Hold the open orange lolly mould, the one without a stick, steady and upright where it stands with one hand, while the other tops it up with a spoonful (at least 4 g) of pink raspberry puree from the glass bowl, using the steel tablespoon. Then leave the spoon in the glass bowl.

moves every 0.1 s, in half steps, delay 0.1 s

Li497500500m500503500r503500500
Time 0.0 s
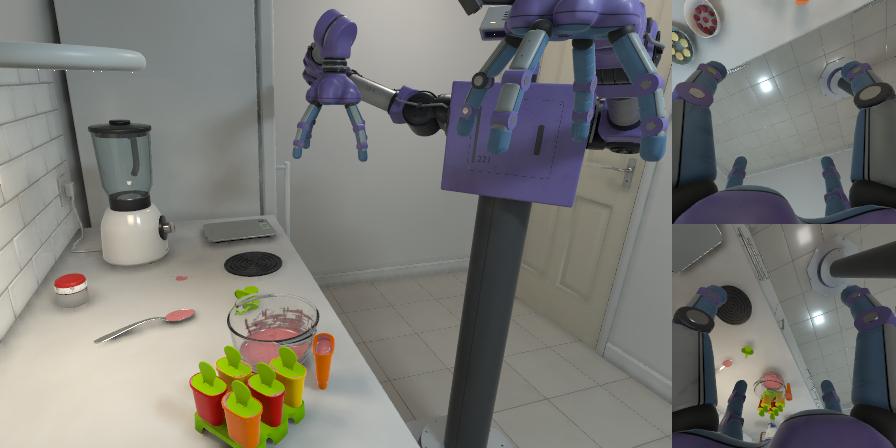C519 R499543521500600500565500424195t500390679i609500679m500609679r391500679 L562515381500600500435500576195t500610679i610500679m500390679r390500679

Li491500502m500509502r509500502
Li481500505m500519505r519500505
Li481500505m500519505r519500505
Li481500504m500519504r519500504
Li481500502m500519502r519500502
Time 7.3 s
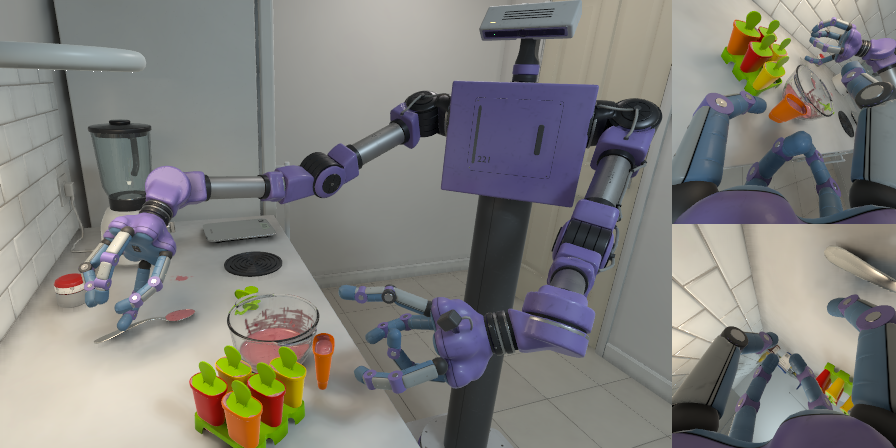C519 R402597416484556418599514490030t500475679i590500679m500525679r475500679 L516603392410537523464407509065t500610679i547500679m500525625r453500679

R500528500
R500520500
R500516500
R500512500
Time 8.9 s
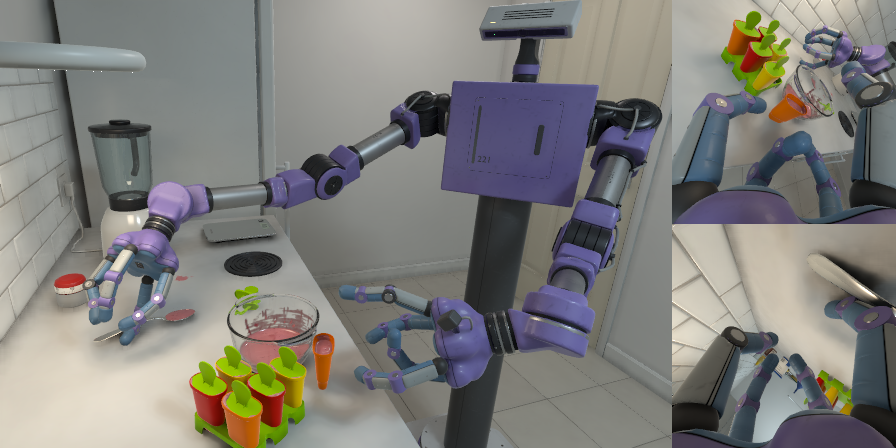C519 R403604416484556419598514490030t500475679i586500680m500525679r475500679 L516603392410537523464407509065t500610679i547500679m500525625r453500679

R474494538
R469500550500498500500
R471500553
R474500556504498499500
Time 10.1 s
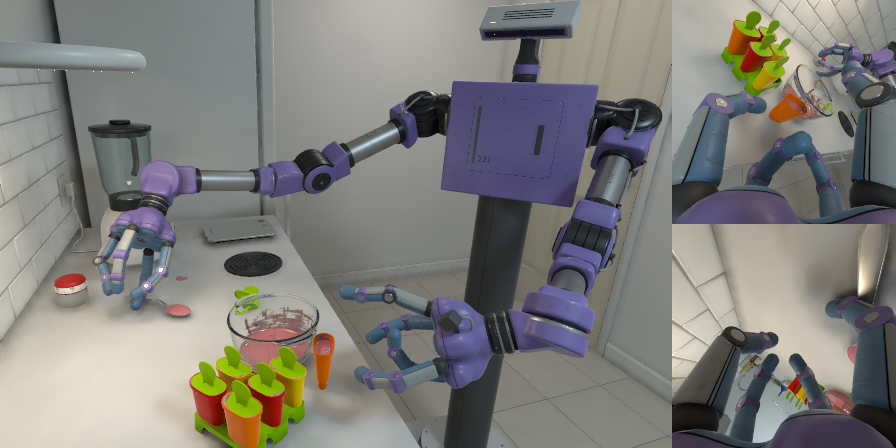C519 R395605446490569428599513499030t500475679i587500680m500525679r475500679 L516603392410537523464407509065t500610679i547500679m500525625r453500679

R528502552504490499500
R535502551502490499500
R539500546502490499500
R540500542499488498500
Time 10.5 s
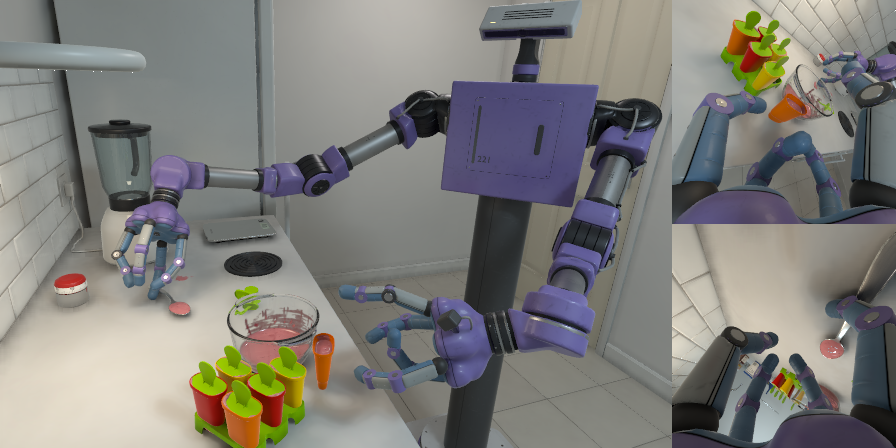C519 R401606456495572431599512506030t500475679i587500679m500525679r475500679 L516603392410537523464407509065t500610679i547500679m500525625r453500679

R543500539499488498500
R547500534499488498500
R549500527499486498500
R549500524499484498500
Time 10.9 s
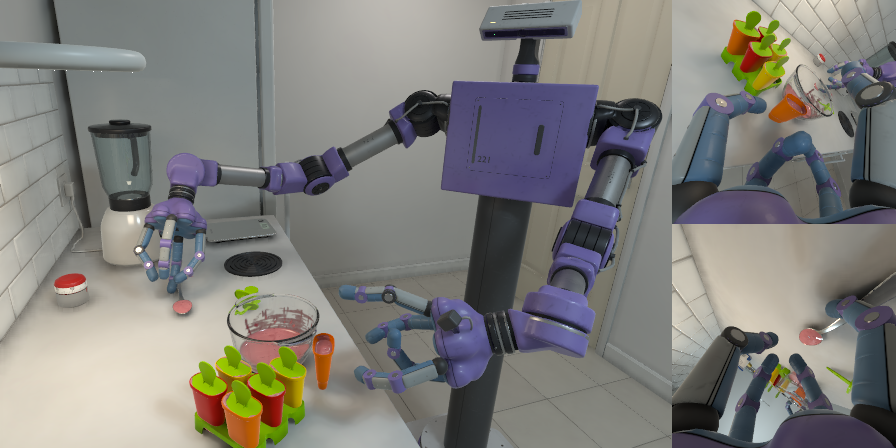C519 R410606464501572431598512514030t500475679i587500679m500525679r475500679 L516603392410537523464407509065t500610679i547500679m500525625r453500679

R546500521500484500500
R543498516500484500500
R539500512500486497500
R525500508500490497500
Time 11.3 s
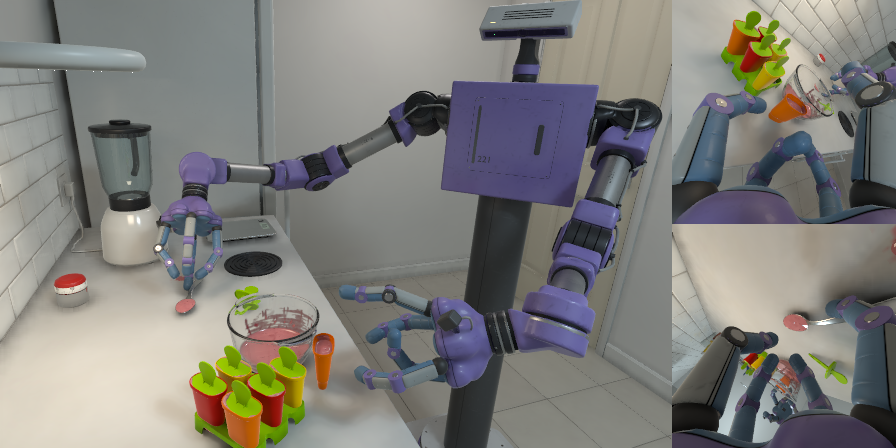C519 R420606468508572431596513524030t500475679i587500679m500525679r475500679 L516603392410537523464407509065t500610679i547500679m500525625r453500679

hold
hold
hold
R500492500t500490500i490500499m500510500r490500500
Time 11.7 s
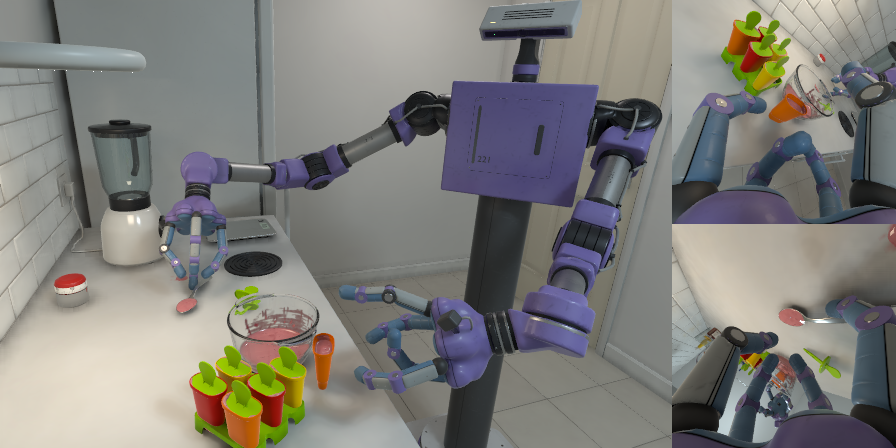C519 R422606469511572432595512527030t500475679i587500679m500525679r475500679 L516603392410537523464407509065t500610679i547500679m500525625r453500679

R500486500498500501500
R500484503500498506500i489500499
R499490508501494510500i488500500
R499500514500490516500i487500500
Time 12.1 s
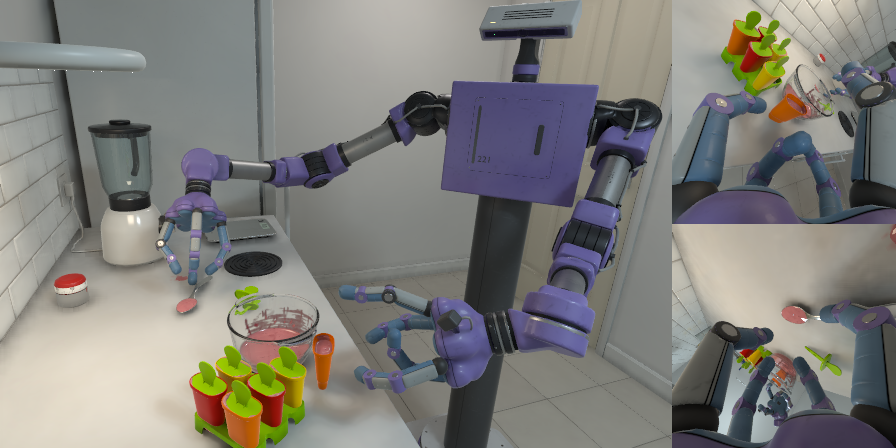C519 R422603469510572431595514528049t500465679i576500678m500534679r466500679 L516603392410537523464407509065t500610679i547500679m500525625r453500679

R499508517501488520500i488500500
R498514520501488523500i488500500
R498514520501486523500i488500500
R498514520500486521500i488500500
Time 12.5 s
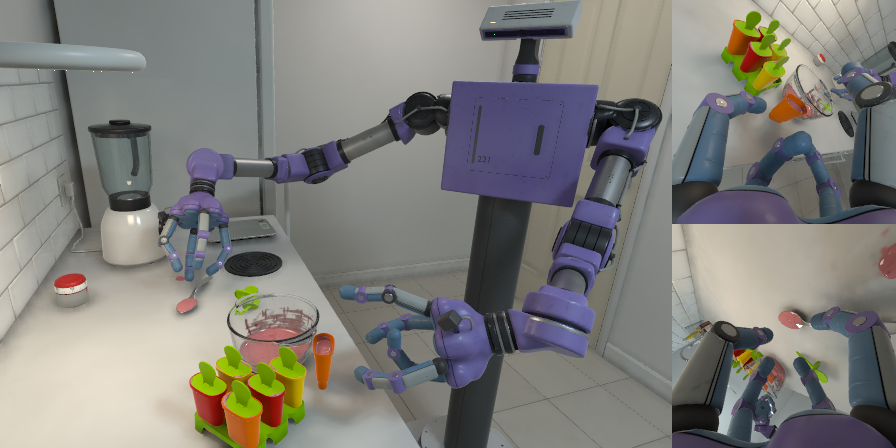C519 R422605473505573432589528536050t500465679i561500679m500535679r465500679 L516603392410537523464407509065t500610679i547500679m500525625r453500679

R497514518498486523500i488500500
R498514520499488524500i488500500
R500514518500488521500i489500500
R500514516501490517500i488500500
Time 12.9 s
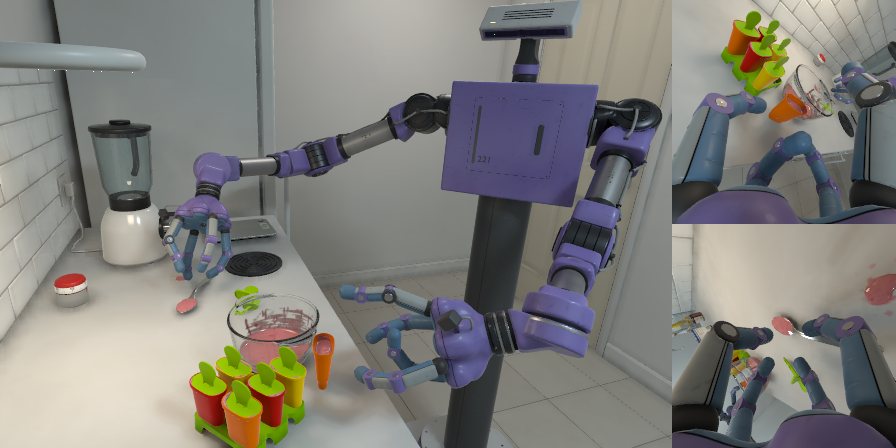C519 R421608477499573432579542544050t500465679i547500679m500535679r465500679 L516603392410537523464407509065t500610679i547500679m500525625r453500679

R499518511500492513500t500501500i499500500m500499500r501500500
R498522507t500506498i495500498m500492497r508500497
R498524504500498503500t500500501i495500500m500501500r499500500
R500524500t500498501i496500501m500502501r498500501
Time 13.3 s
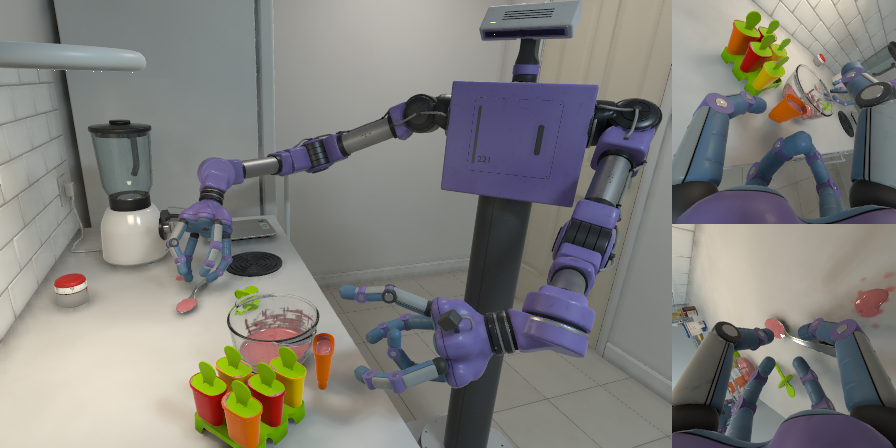C519 R421612479497573432574548548043t500468678i540500678m500531678r469500678 L516603392410537523464407509065t500610679i547500679m500525625r453500679

R500522500t500497501i497500501
R500518500i498500500
R500514500i498500500
hold
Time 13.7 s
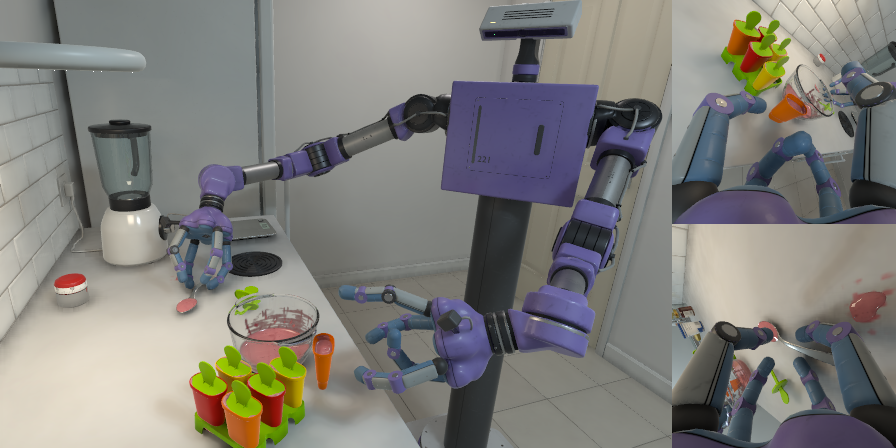C519 R421616479497573432573548548050t500465679i536500679m500535679r465500679 L516603392410537523464407509065t500610679i547500679m500525625r453500679

hold
hold
R500502500500502500500t500505500i495500500m500494500r506500500
R502506499
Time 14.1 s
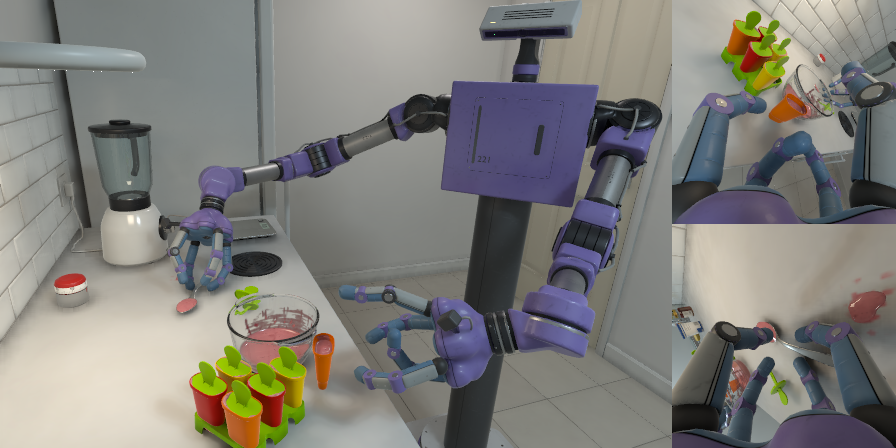C519 R421617479496573432573548548049t500466679i535500679m500535679r465500679 L516603392410537523464407509065t500610679i547500679m500525625r453500679

R503506500500502500500t500505500i494500500m500494500r506500500
R501506502t500505500i494500500m500494500r506500500
R500506500t500505500i494500500m500494500r506500500
R500506500t500505500i494500500m500494500r506500500
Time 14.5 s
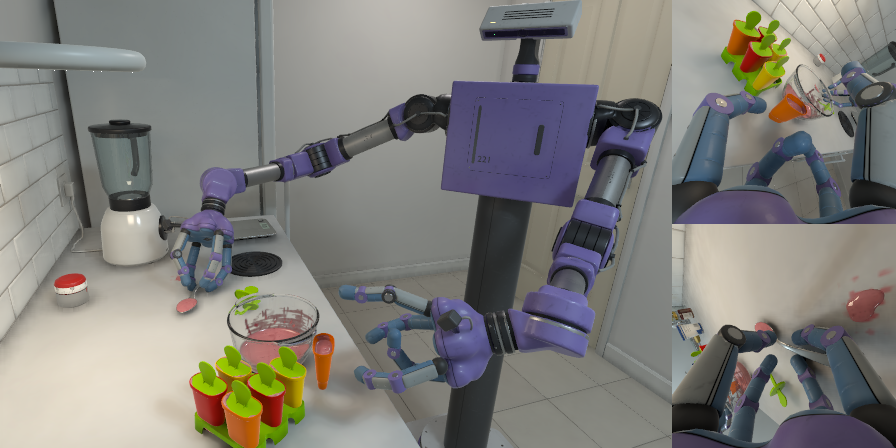C519 R421618479496573432574548547035t500473679i528500679m500527680r473500680 L516603392410537523464407509065t500610679i547500679m500525625r453500679

R500506500t500505500i494500500m500494500r507500500
R500506500t500505500i495500500m500494500r507500500
R500506500t500505500i494501500m500494499r507500499
Rt500505500i495501500m500494500r507500499
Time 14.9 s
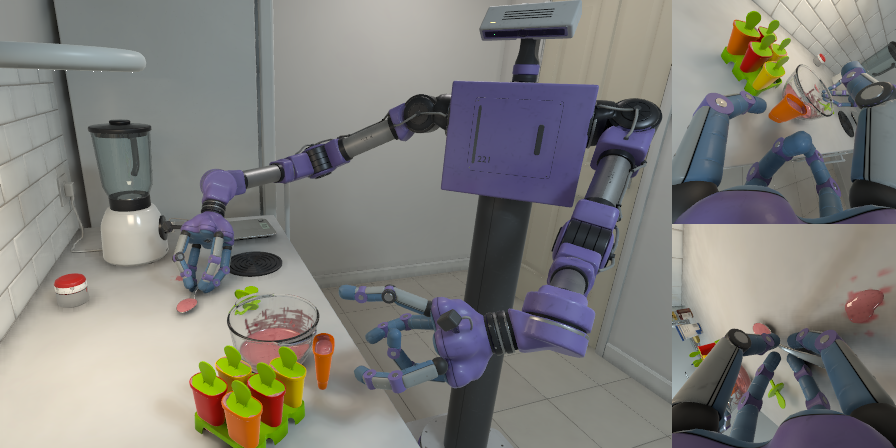C519 R421619479496573432574548547021t500479679i520499679m500519679r481500680 L516603392410537523464407509065t500610679i547500679m500525625r453500679

R500504500t500505500i495501500m500494500r507500499
Rt500505500i500501500m501499500r506500500
Rt500506500m501501499r506500500
R500502500t500506500r500500499
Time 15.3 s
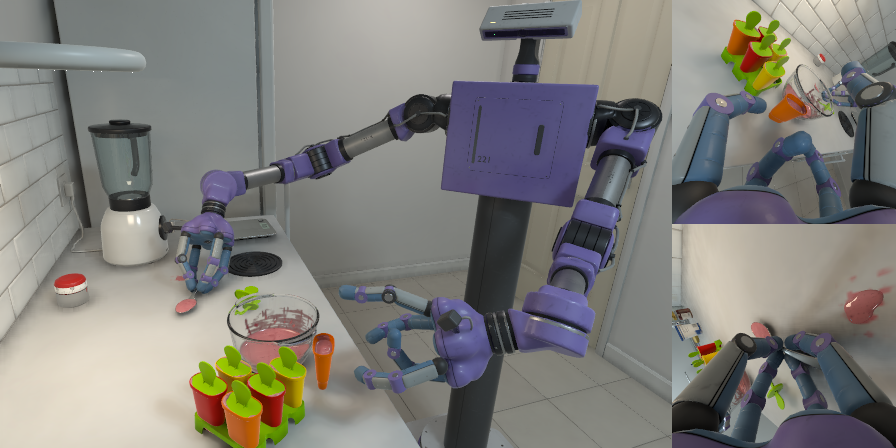C519 R421619479496573432574548547011t500485679i517499679m499516680r487500680 L516603392410537523464407509065t500610679i547500679m500525625r453500679

Rt500502498i496501498m501495498r504500497
Rt500504496i490501495m501489495r508499494
Rt500505495i489501494m501487494r511499494
Rt500505497i492501496m501490496r509500496
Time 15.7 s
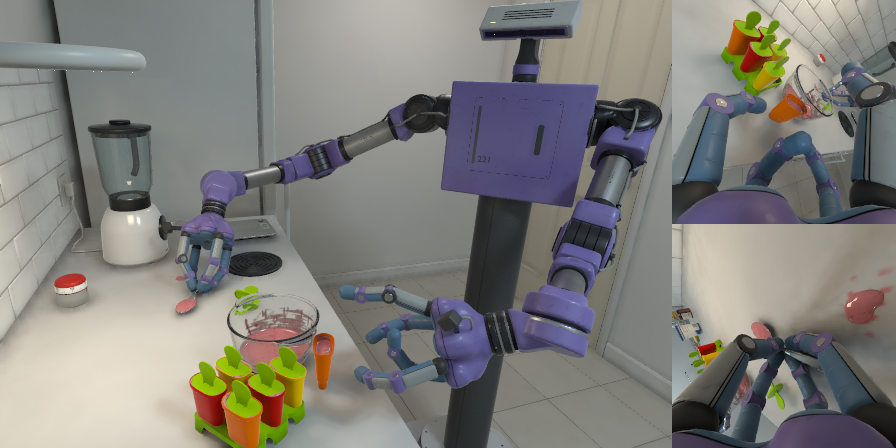C519 R421620479496573432574548547009t500486679i516499678m499515679r488500678 L516603392410537523464407509065t500610679i547500679m500525625r453500679

Rt500503498i494502497m501493497r507501497
R500500500496500501500
R500500503486500502500t500504498i492502496m501492495
R501498504477500501500t500503499i493502497m500493496
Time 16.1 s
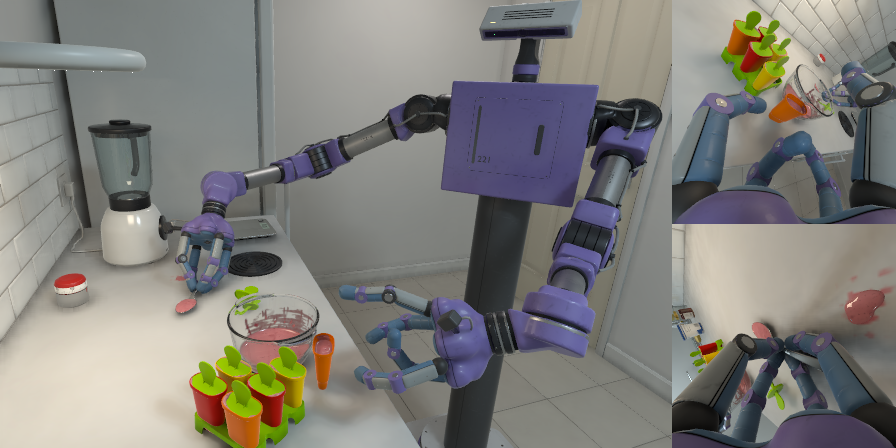C519 R421620479495571430574550546008t500487678i516499679m499514679r489500679 L516603392410537523464407509065t500610679i547500679m500525625r453500679

R501496502470500502500i492502496m500492496
R501494502466500503500t500504498i491502496m501491496r508500496
R500494503466500503500i491502495m501490495r509500495
R498490504466500503500t500504498
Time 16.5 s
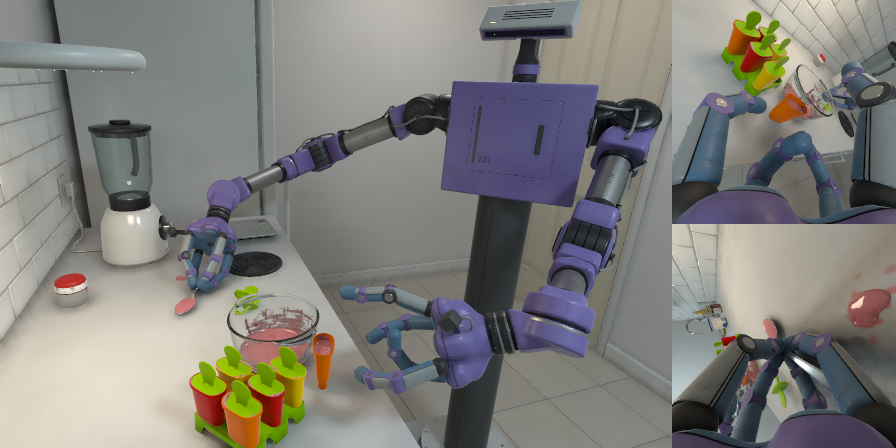C519 R421618479495555417573559534006t500488678i515499678m499513678r490500678 L516603392410537523464407509065t500610679i547500679m500525625r453500679

R500488503466500503500t500503498i493502496m502494496r506500496
R500486503466500503500t500504498i492501496r507499496
R502480499460500502500m501494497r508499496
R502468496453500503500m501495498
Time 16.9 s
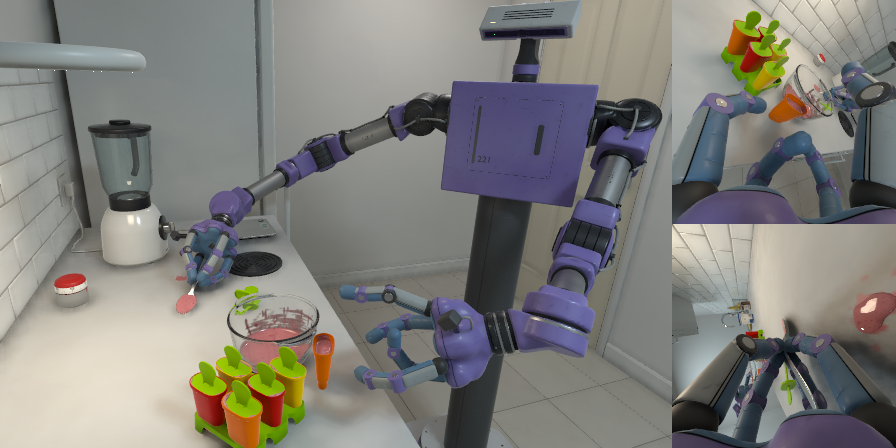C519 R421615479494533406572567519004t500487678i513500677m499511677r490501678 L516603392410537523464407509065t500610679i547500679m500525625r453500679

R502458496449500504500i494499497
R504438492446502504500
R506418485449500504500
R508406478461500504500
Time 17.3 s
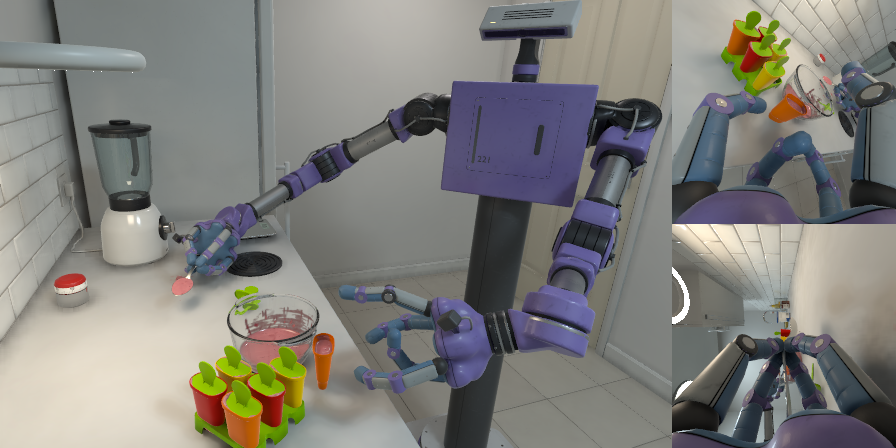C519 R421603478493499400571571494004t500487678i513500677m499511678r491501678 L516603392410537523464407509065t500610679i547500679m500525625r453500679

R511408475479500502500
R521422469492494499500
R533442462497488500500
R549468453498482501500t500505497i494498497
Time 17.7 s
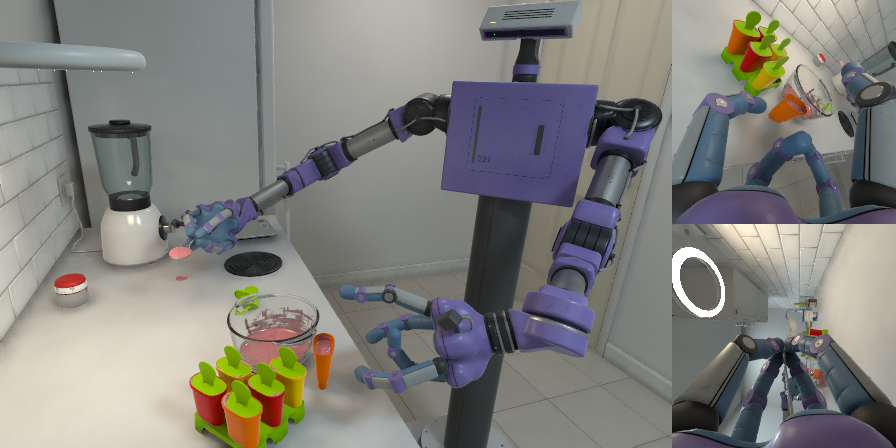C519 R425586472496485401570570487004t500487678i513500677m499511678r491501678 L516603392410537523464407509065t500610679i547500679m500525625r453500679

R563490447500474500500
R573504444500470500500
R574510443500468500500
R574510443500468500500
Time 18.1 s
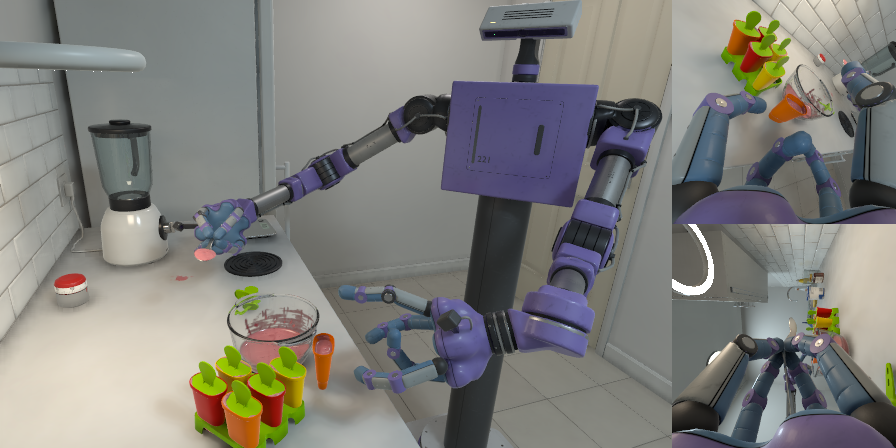C519 R439584462514485402571570499004t500487678i513499677m499511678r491501678 L516603392410537523464407509065t500610679i547500679m500525625r453500679

R572510442503468500500
R572508442503470500500
R571508445503470500500i494497497m500496498
R550506460501478502500
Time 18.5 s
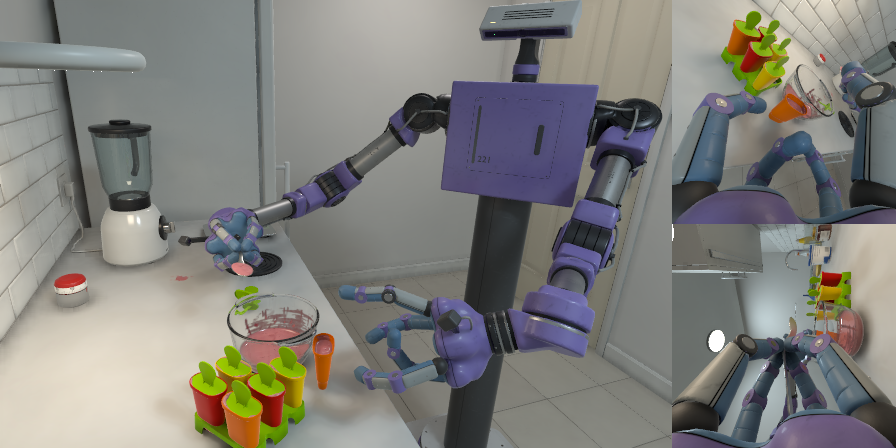C519 R455586450535486407570570515004t500487678i513499677m499511678r491501678 L516603392410537523464407509065t500610679i547500679m500525625r453500679

R521502482
R504500499500498500500i495498497m500498499r506499496
Rt500504498i497498498m500499500r504499497
hold
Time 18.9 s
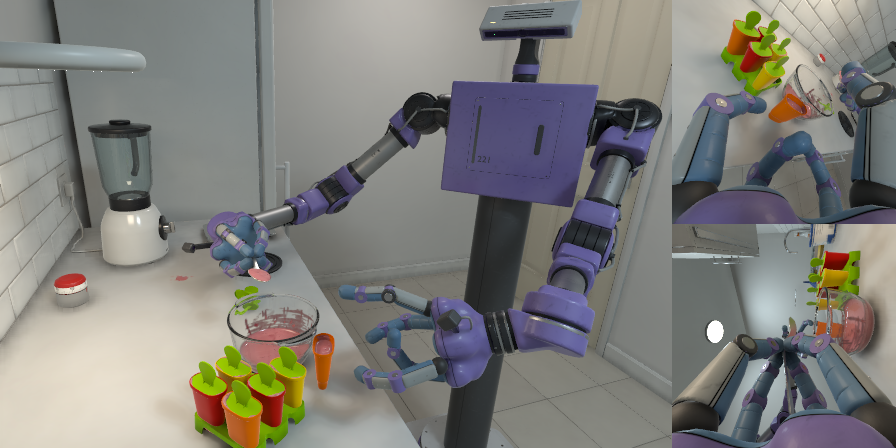C519 R460586447541486410569570520004t500487678i513499677m499511678r491501678 L516603392410537523464407509065t500610679i547500679m500525625r453500679

R498500501
hold
hold
hold
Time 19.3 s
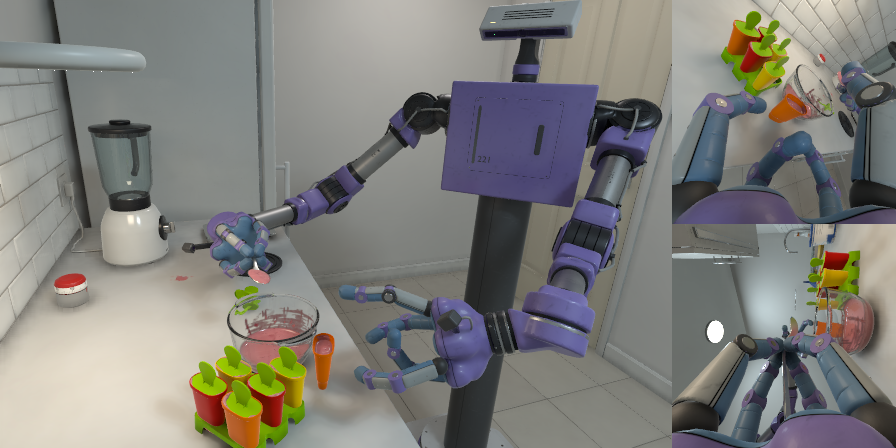C519 R460586447541486410569570520005t500487678i514499677m499512678r491501678 L516603392410537523464407509065t500610679i547500679m500525625r453500679

hold
hold
hold
hold
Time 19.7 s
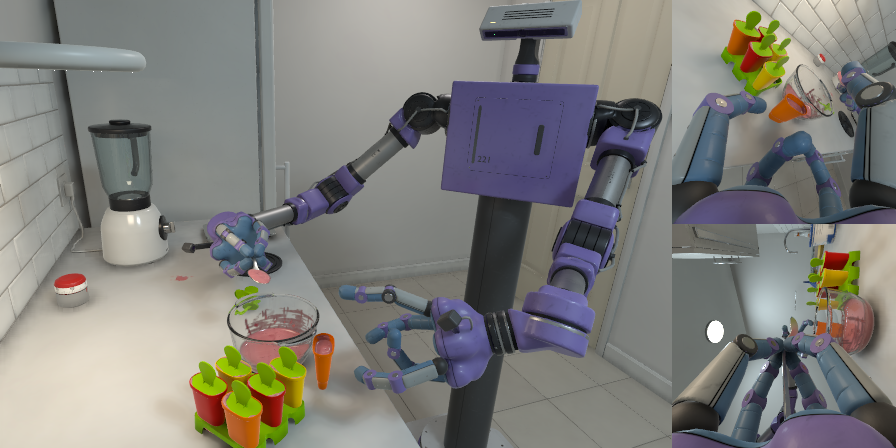C519 R460586447541486410569570520005t500487678i514499677m499512678r491501678 L516603392410537523464407509065t500610679i547500679m500525625r453500679

hold
hold
hold
hold
